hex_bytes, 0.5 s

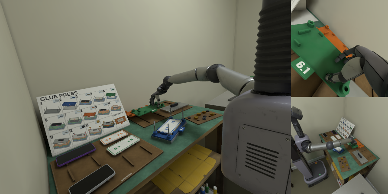R 39 283 896, -15 98 -10, -65 -3 76, 56, tips 13 4 105, 17 53 104, 2 93 104, -10 72 102. Base. Camera 366, -2 24 97, 100 10 0

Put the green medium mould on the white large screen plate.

8137EA7E37FF80A7F27D67ED8037FF800800800800800800800800800800800800
